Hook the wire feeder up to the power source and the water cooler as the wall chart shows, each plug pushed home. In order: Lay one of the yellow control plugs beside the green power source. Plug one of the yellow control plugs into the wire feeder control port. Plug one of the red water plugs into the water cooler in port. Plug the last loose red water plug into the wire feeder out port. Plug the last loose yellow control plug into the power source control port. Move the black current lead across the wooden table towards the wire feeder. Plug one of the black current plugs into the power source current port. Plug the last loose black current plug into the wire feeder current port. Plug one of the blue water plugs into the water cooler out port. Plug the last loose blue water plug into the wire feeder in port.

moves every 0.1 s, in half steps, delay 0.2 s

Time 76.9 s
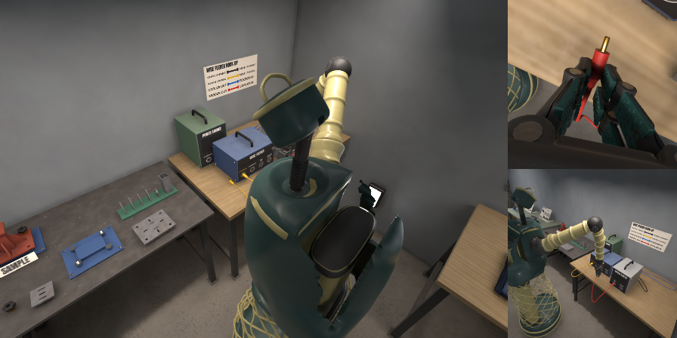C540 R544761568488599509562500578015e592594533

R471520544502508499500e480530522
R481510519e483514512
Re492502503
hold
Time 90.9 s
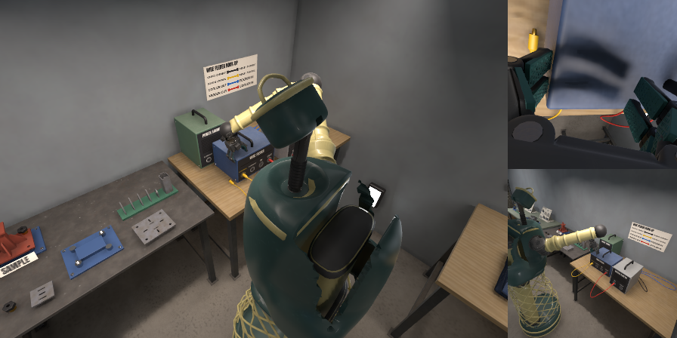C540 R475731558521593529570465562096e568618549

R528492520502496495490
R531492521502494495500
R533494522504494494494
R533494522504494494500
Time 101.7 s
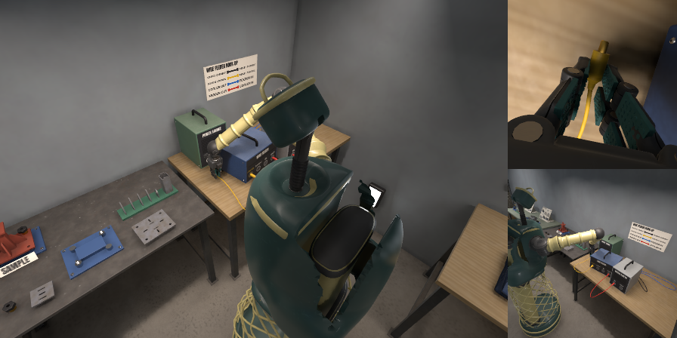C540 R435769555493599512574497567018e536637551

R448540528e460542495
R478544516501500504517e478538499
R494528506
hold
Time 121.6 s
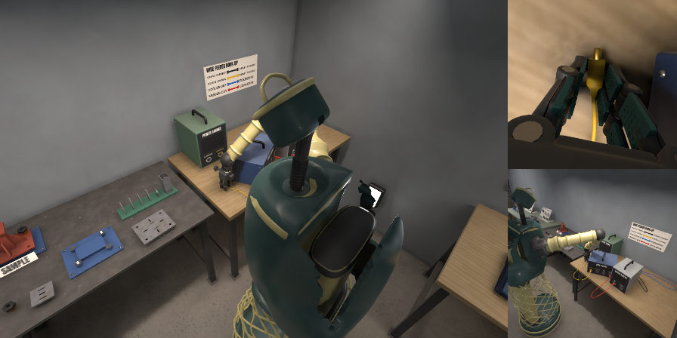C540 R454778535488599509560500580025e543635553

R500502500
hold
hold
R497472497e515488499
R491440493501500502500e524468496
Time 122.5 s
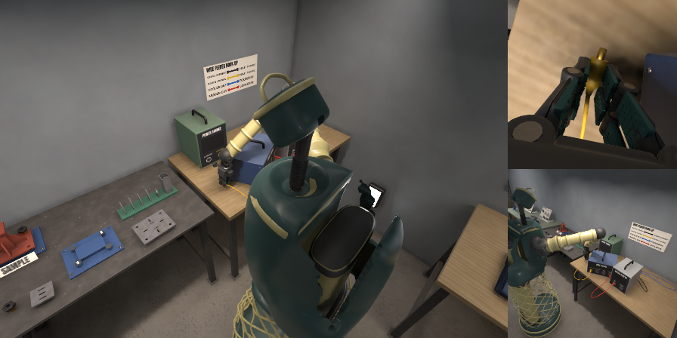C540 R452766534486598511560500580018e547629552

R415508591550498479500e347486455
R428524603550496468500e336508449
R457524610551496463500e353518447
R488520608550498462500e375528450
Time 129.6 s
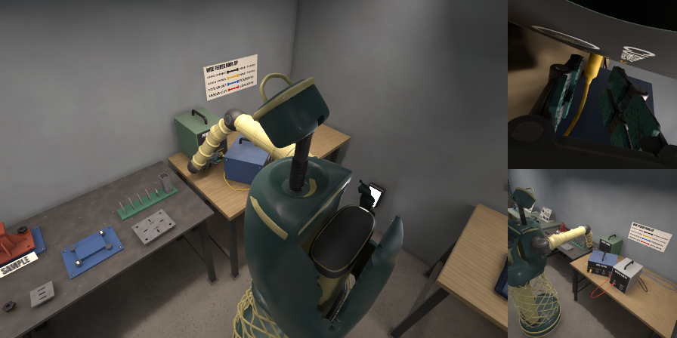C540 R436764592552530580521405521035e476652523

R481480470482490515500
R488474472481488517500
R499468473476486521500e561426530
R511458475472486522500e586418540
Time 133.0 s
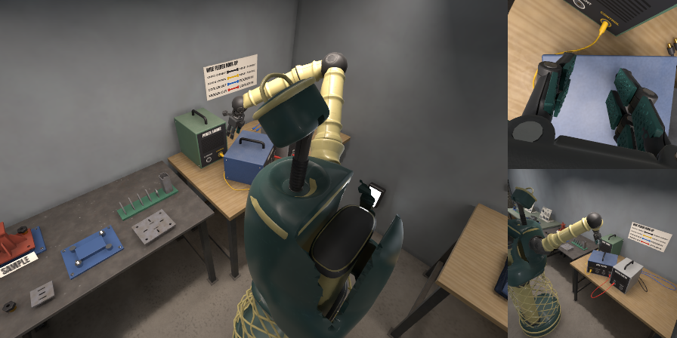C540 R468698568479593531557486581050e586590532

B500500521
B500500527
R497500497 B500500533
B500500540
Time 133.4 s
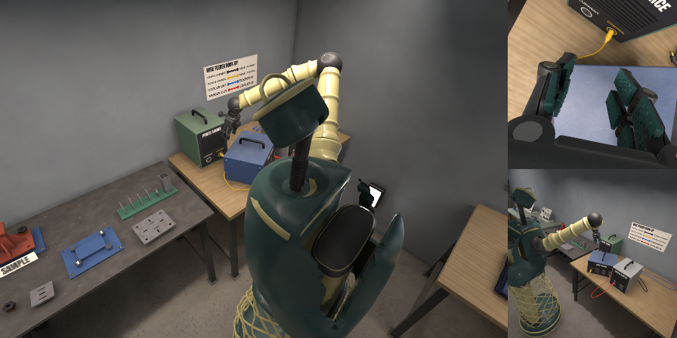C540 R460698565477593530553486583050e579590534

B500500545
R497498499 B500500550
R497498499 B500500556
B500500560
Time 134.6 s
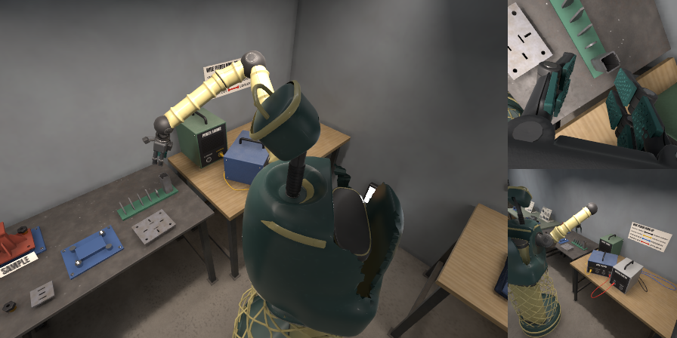C540 R373698498465593515503486599050e492589532

B500500584
B500500583
R501498497 B500500582
B500500581
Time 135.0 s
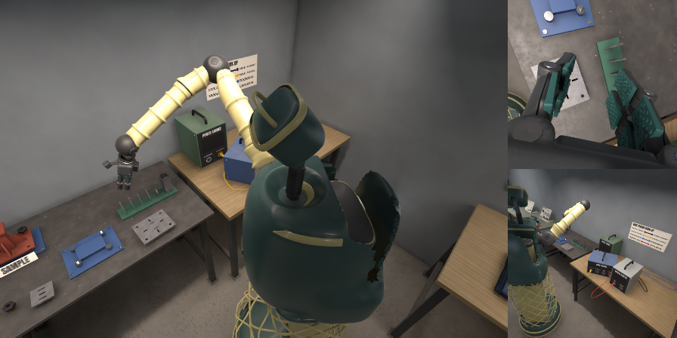C540 R347698452463593505478486597050e453589515

B500500580
B500500578
B500500576
B500500573
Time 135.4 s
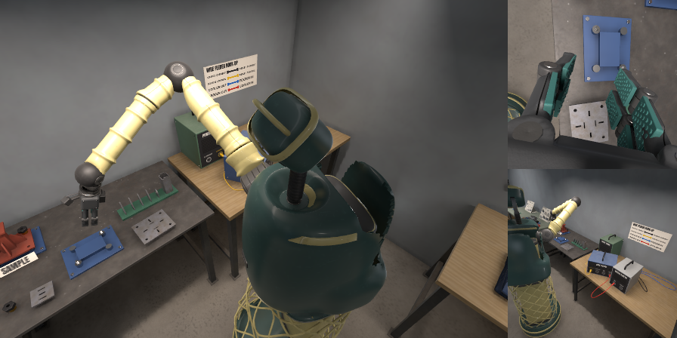C540 R334698401463593496455486588050e421589489

B500500569
B500500565
B500500561
R501500502 B500500557
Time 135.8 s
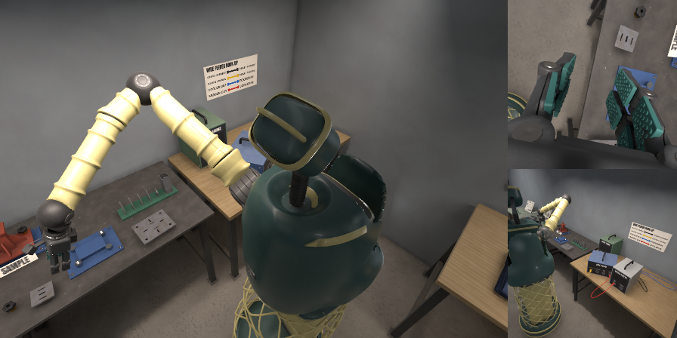C540 R334698354465593488436485575050e398589459

B500500551
B500500545
B500500540
B500500535
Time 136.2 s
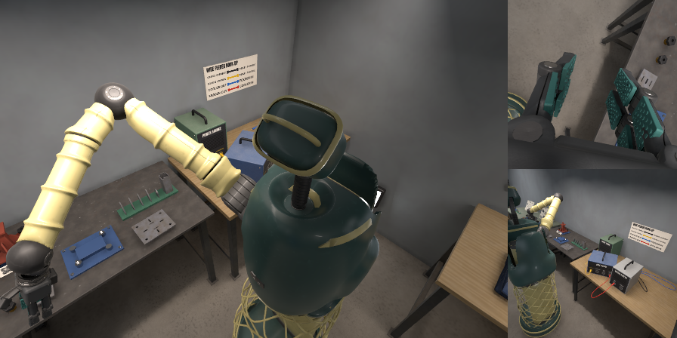C540 R340698319467593482424485563050e385590433

R501498502 B500500528
B500500522
B500500516
R501498504 B500500509
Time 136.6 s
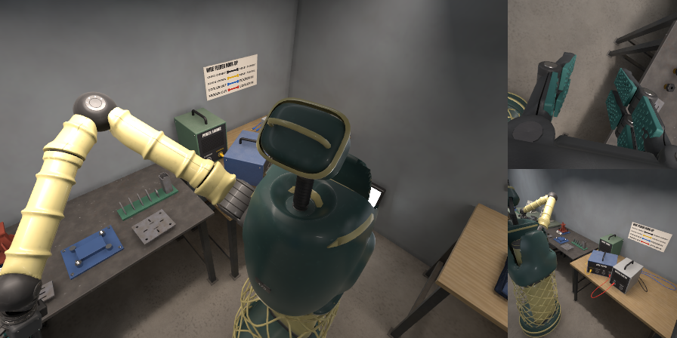C540 R347698297469593478417485554050e380589417

hold
B496500500
B491500500
B485500500
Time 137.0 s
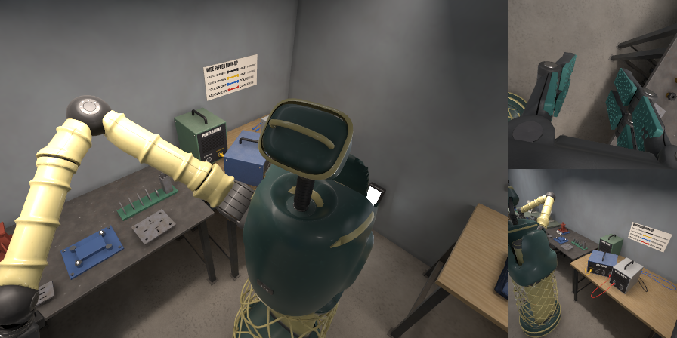C540 R350698292470593477416485552050e379590412

B479500499
B473500499
R503498501 B468500500
B463500500
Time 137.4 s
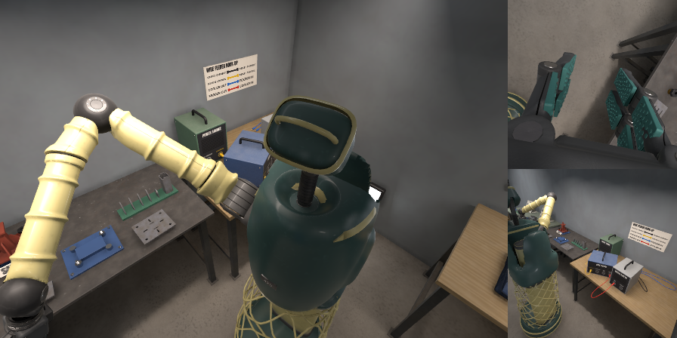C540 R353698296470593477416486552050e383590417

B458500500
B453500500
B448500500
B444500500
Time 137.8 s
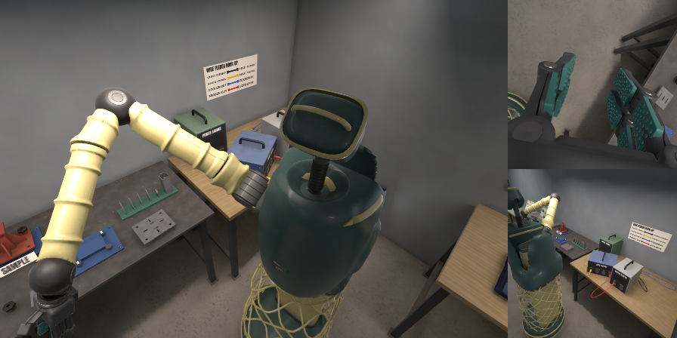C540 R364698309470593477416486552050e393590430

B440500500
B438500500
B435500500
B433500499
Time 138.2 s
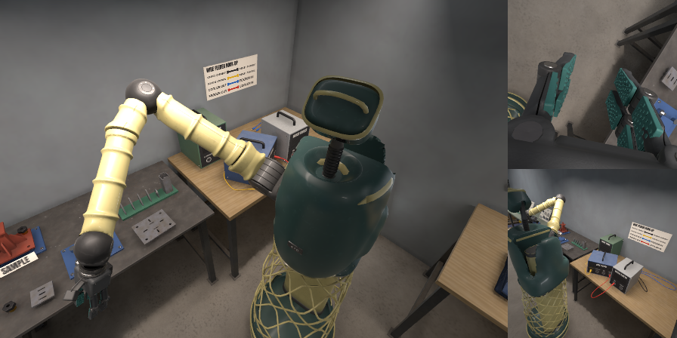C540 R380698329470593477416486552050e409590449

B431500499
B429500500
B427500500
B427500500
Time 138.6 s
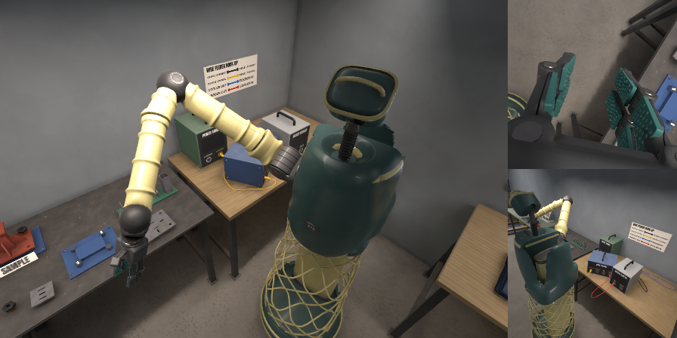C540 R398698352470593477416486552050e428590472

B428500500
B428500500
B429500500
B431500500
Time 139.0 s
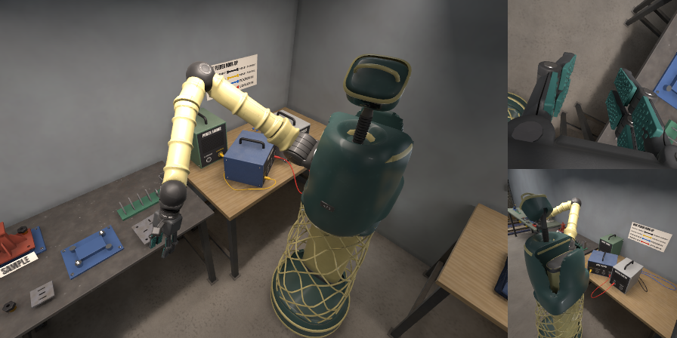C540 R419697377470593477416486552050e448590497

B433500500
B435500500
B438500500
B442500499
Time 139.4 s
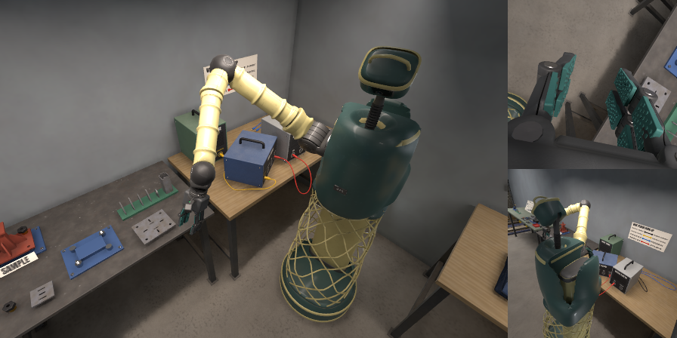C540 R439697401470593477416486552050e468590521

B445500499
B449500500
B453500500
B458500500
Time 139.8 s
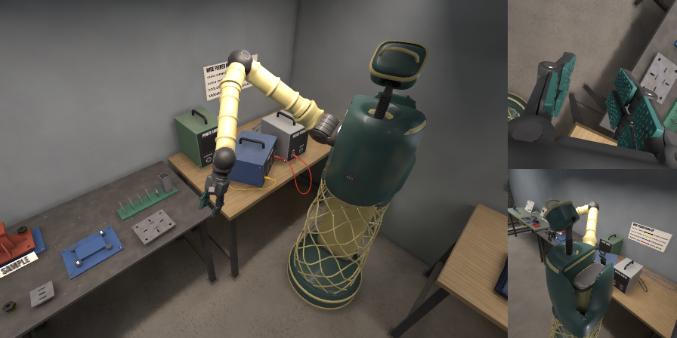C540 R455698421470593477416486552050e484590541

B463500500
B468500500
B474500500
B480500500
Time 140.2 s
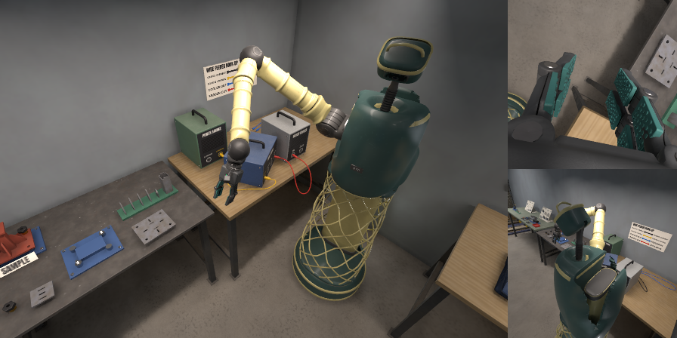C540 R467697436470593477416486552050e496590556

B485500500
B491500500
B497500499
B500500494
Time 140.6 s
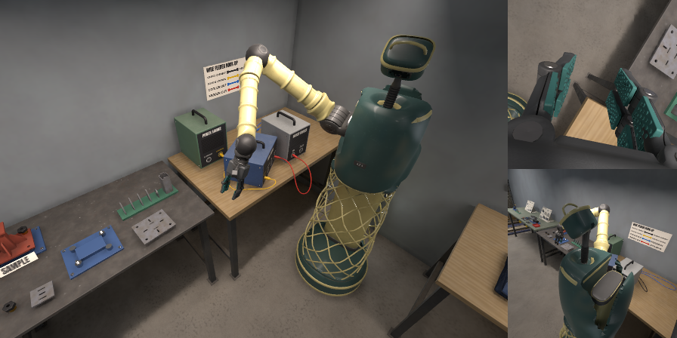C540 R473697443470593477416486552050e502590563

B500500484
B500500473
R502496506 B501500464
B501500454
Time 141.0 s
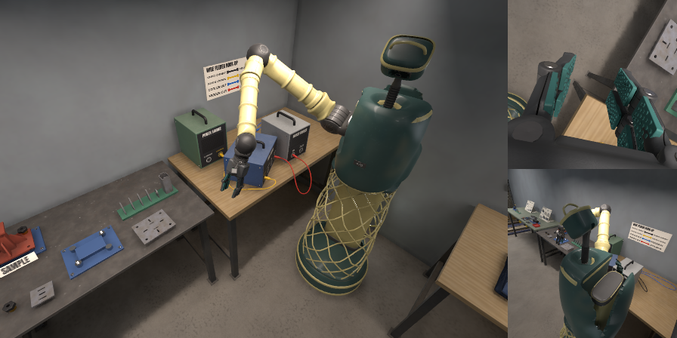C540 R472698448470593478417485554050e504590568

R500500500 B500500446
R501500502 B500500439
B500500432
B500500427
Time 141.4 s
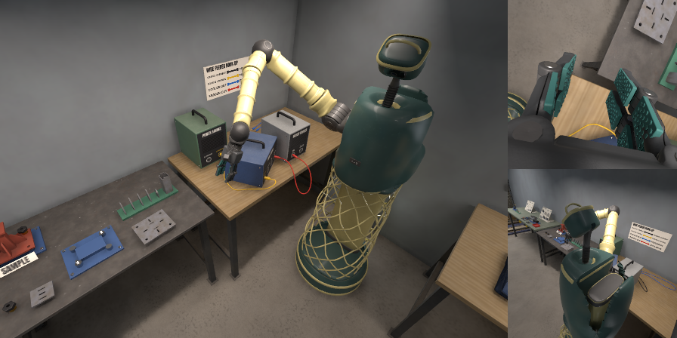C540 R463698475467593482425486565050e511590589

R503498501 B500500424
B500500423
B500500422
B500500424
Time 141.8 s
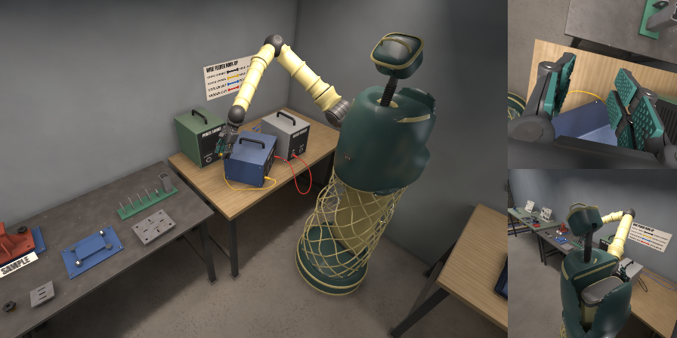C540 R457698521464593490441486579050e529590622

B500500426
B500500430
B500500437
R499500496 B500500444
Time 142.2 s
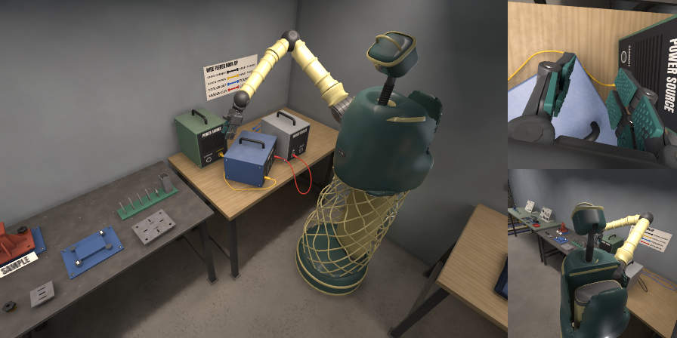C540 R461698570462593498461486591050e555590650

B500500452
B500500460
R501498496 B500500470
B500500480
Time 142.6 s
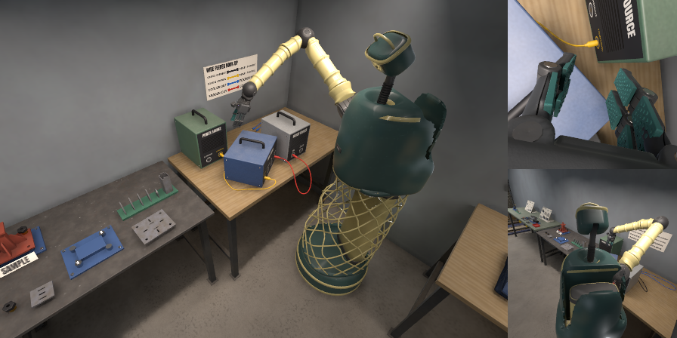C540 R472698604463593505478486596050e578590667

R498500494 B500500491
hold
hold
R499498498
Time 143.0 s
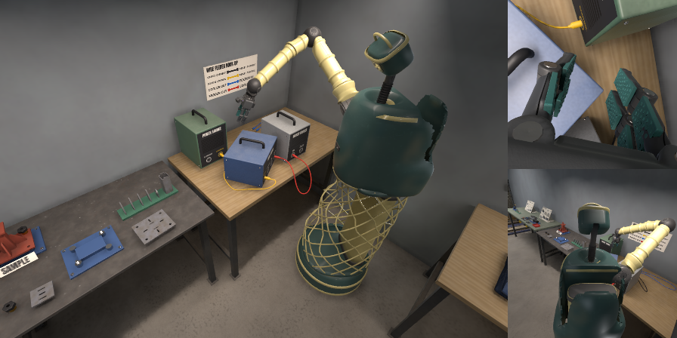C540 R478698616463593507484486598050e588590672

hold
hold
hold
hold
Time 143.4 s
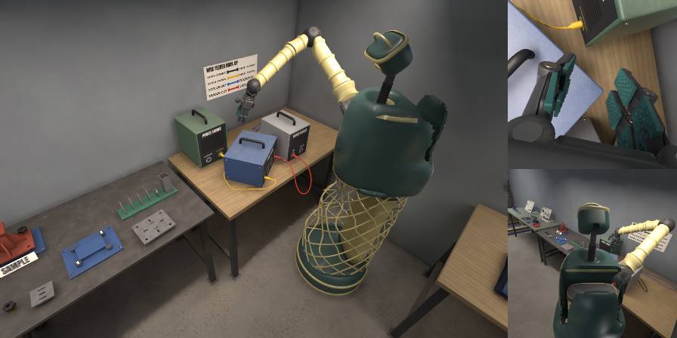C540 R477698616463593508484486598050e587589672

R503500501
R505504509503500497500
R511510519504500492500e498486488
R517514530506500487500e500478481
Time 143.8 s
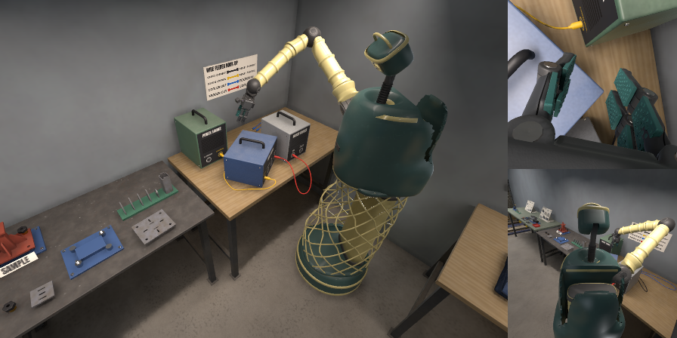C540 R477698616463593508484486598050e587590672

R524516545509502484500e500474477
R530518557511502482500e500468470
R537516570509502478500e503460465
R543510581511504475500e505456458
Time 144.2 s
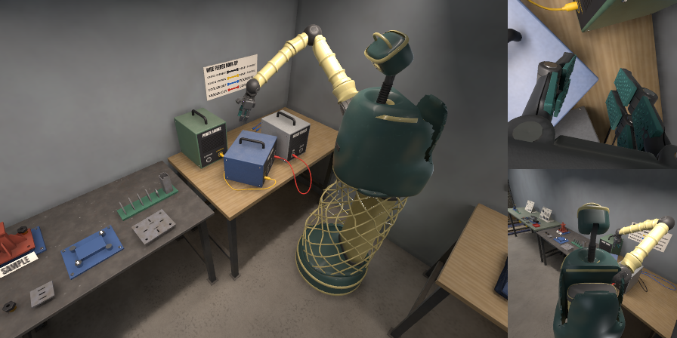C540 R481701623471595512483482597050e587586668

R550502589510506473500e505454454
R554490596510508473500e508450451
R560480600508508474500e511446445
R563468603505510477500e515446440
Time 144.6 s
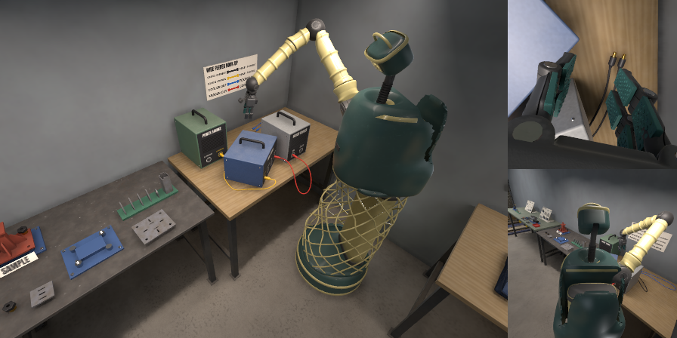C540 R490703641489597519482479596050e589577661

R565456602504512480500e519446438
R564442601502514482500e518448437
R564432594502514487500e520450436
R564428588499512492500e523452437
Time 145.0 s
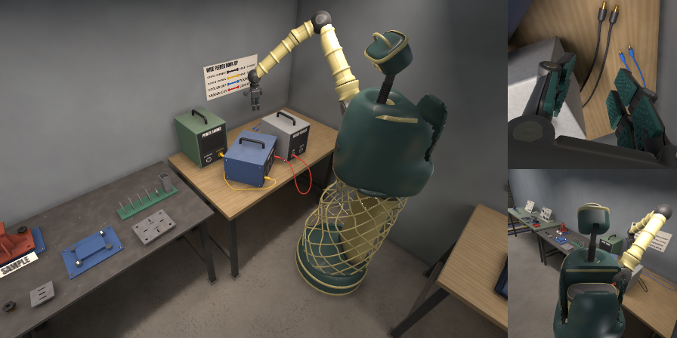C540 R504697664507597523486479597050e593565649

R562424580498512494500e523456439
R556422572499512498500e523462443
R551424561498510501500e522468448
R545428552499510503500e520472453
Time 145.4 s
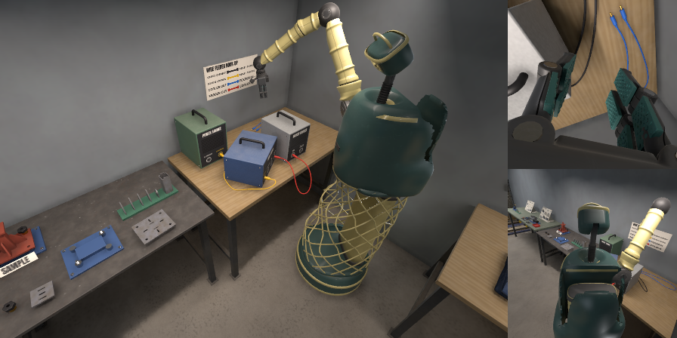C540 R518682683515597520494481598050e599555637

R538436544499508503500e515478459
R533448533499506503500e514482468
R525462523501504502500e511486475
R515474514501502502500e504492482
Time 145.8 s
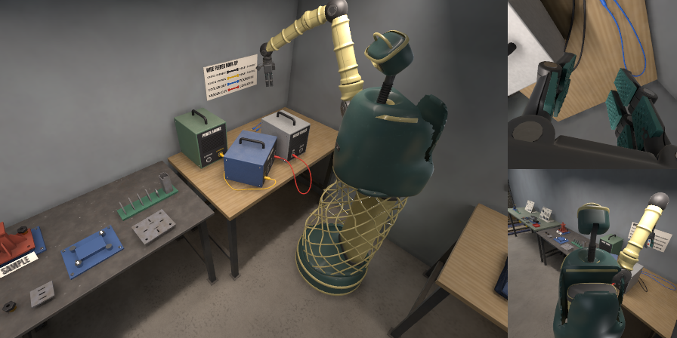C540 R528666695514598517501483599050e605549627

R506488506
R501496502
hold
hold
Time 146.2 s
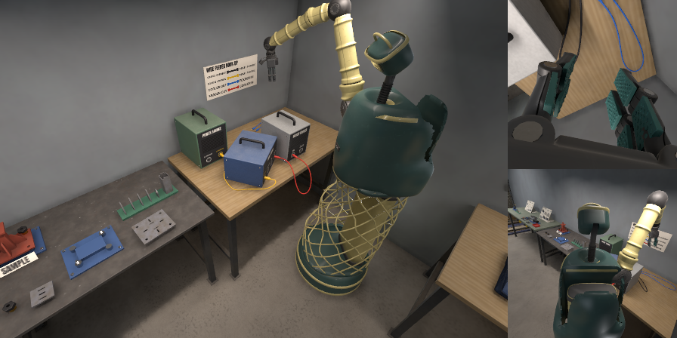C540 R532660699513598516504483599050e607547624

hold
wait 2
R501498497
hold
R501498497
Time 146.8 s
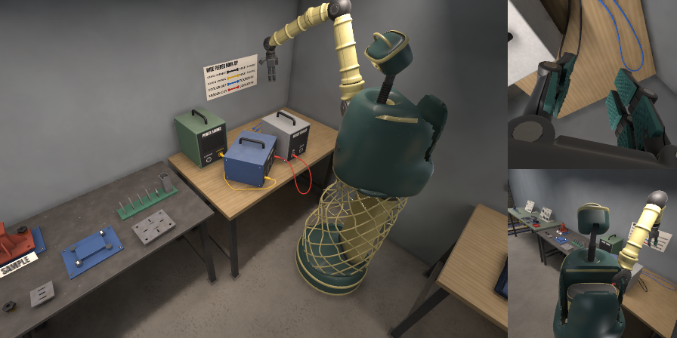C540 R532660699513598516503483598050e607547624

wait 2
R524520502499492503500e500496487
R551544506499482503503e499492479
R575564508497470503500e502492482
R591576511496460506495e507494491
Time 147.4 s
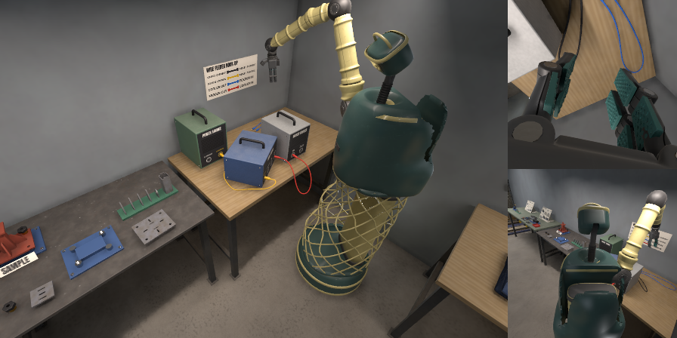C540 R535664700511598516499484599050e607546622

R596582514494452506500e518498511
R598582515493446504493e528504531
R596582515492440503500e536508549
R595582512491436503500e540514562
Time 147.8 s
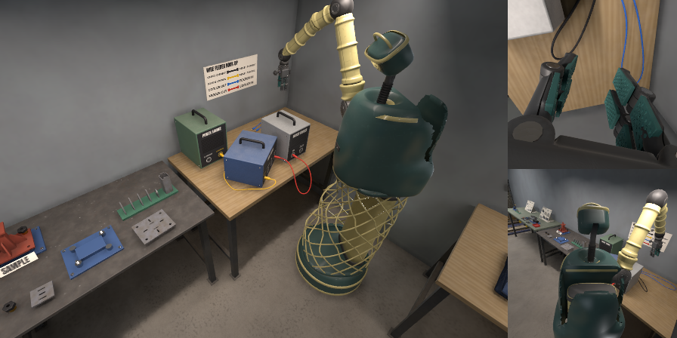C540 R555681702503599514468487594046e609545622

R589586507490436501500e529520566
R582590504490438501500e515528569
R569598497491438499500e507538576
R560608490490438497503e501548584
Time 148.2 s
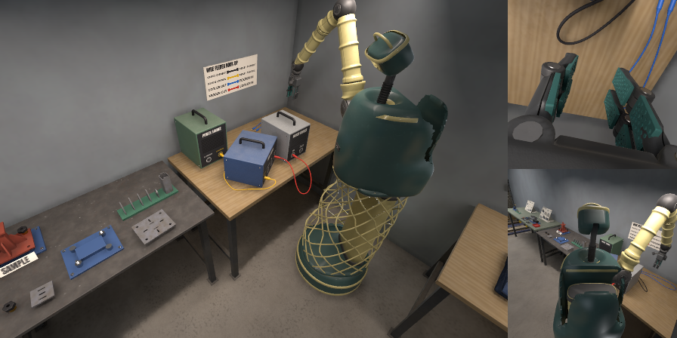C540 R575700705495600506428492569046e617548635

R549616483492442496500e487558585
R542618479492448496500e486564587
R534618476494454496496e488572589
R529614475497462497500e486574581
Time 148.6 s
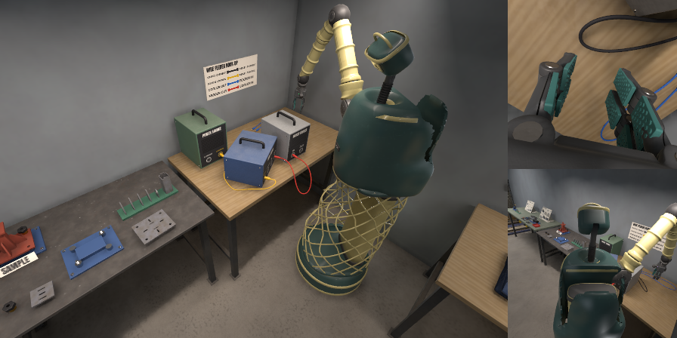C540 R588725703496600497405497531049e618559654

R526596478497476499500e482566563
R519570483500490500506e486550545
R511536490
R504508494500500500500
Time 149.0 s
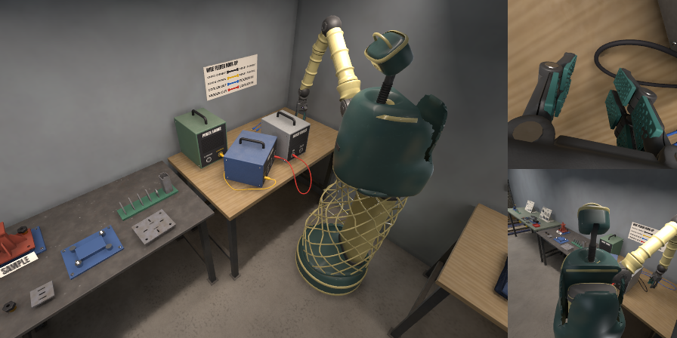C540 R594748699499600493400500507049e615575671

hold
hold
hold
hold
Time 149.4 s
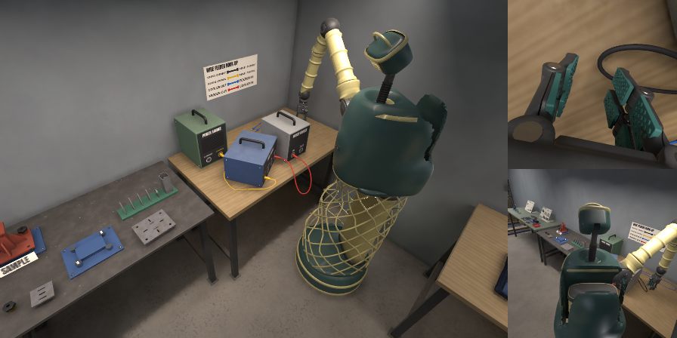C540 R595751698499600493400500506045e614578674

hold
hold
hold
hold
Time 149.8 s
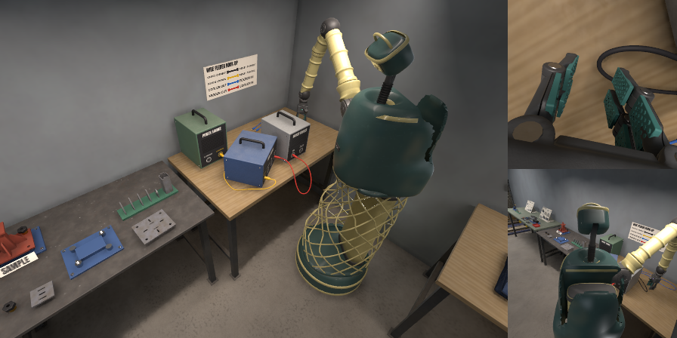C540 R595751698499600493400500507045e614578675

R492514501481498500495
R486532507461498503492
R486542515448498503500e558592584
R485544518441496501500e522604575
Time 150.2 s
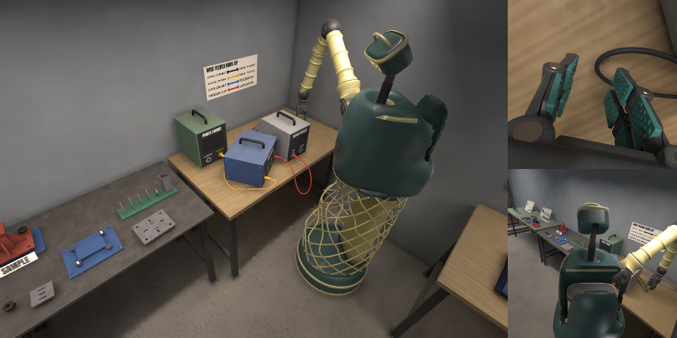C540 R594753698499599483400500506039e617581678

R479542513450496502500e493600560
R482536508465498502500e481584543
R491518499484500501500e485552524
R501500491496500501500e498522511
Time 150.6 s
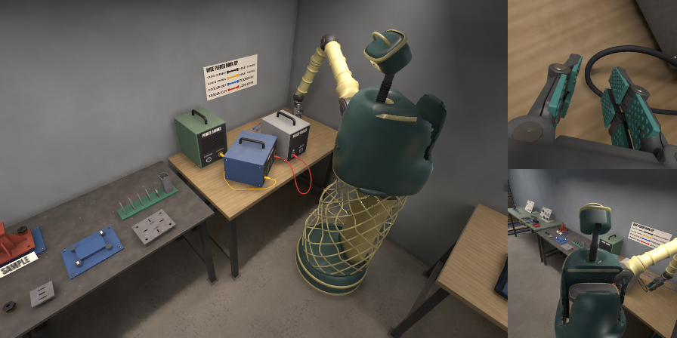C540 R590764703499585447400501503037e623602693

Re503516509
R501488478
hold
hold
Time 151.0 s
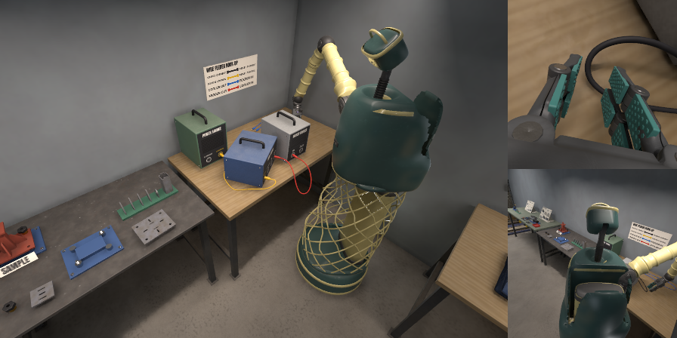C540 R590766705498581442400500503037e621604695

hold
hold
hold
R495514487e490576537
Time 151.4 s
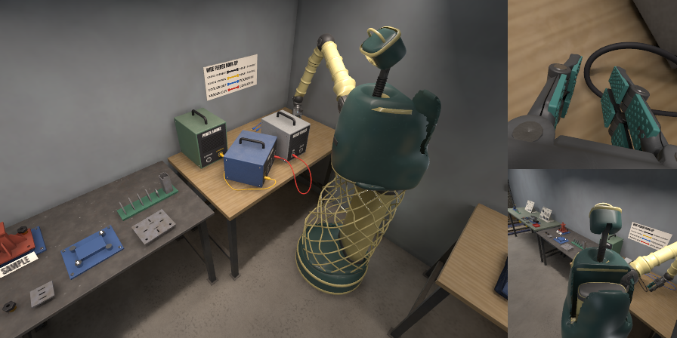C540 R590765703498582443400500503037e621600692

R495530479e475584538
R496538476e483590542
R497540478e498588543
R500536481
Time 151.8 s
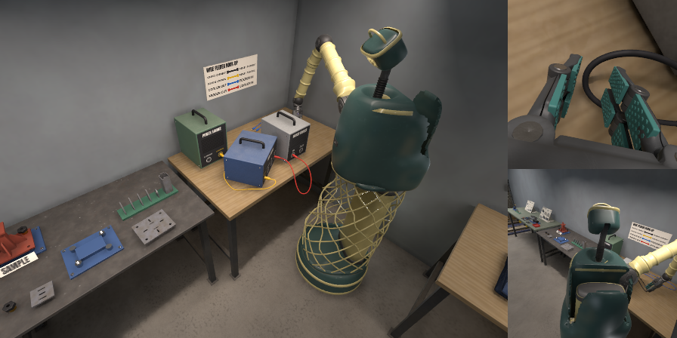C540 R590768699499582443400501503037e618601692

R498528488
R497516497
R499510503
hold
